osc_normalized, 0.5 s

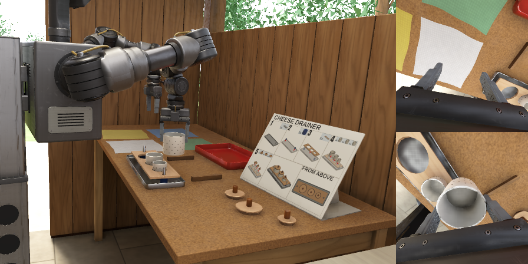R 478 36 152, 0 0 -100, 87 -48 0, 84. L 577 480 201, 0 0 -100, 3 -100 0, 80. Base. Camera -161 -1194 458, 51 84 -19, 86 -51 6

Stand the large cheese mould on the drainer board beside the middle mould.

[0.001, 0.008, 0.001, 0.000, 0.000, 0.000, -0.43, -0.006, 0.006, 0.002, 0.000, 0.000, 0.000, -0.46, 0.000, 0.000, 0.221]
